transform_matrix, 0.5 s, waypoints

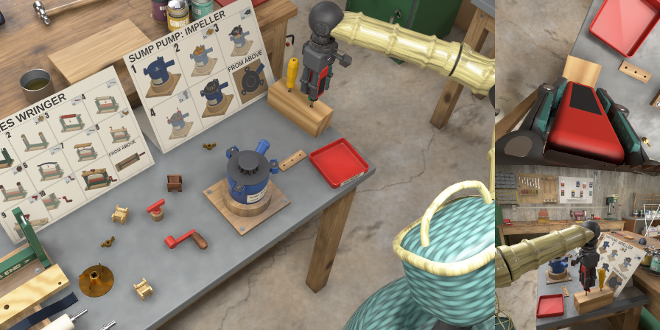R 811 -323 155, -1 0 -100, -26 97 1, 42. Base. Camera -73 480 1371, 49 -33 -80, -52 -85 3
matrix: -0.966 -0.257 -0.014 0.811 -0.257 0.966 0.004 -0.323 0.012 0.007 -1.000 0.155; gripper: 0.042
base: 0.000 0.000 0.000

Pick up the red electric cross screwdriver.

matrix: -0.964 -0.265 -0.011 0.803 -0.265 0.964 -0.002 -0.307 0.011 0.001 -1.000 0.253; gripper: 0.032
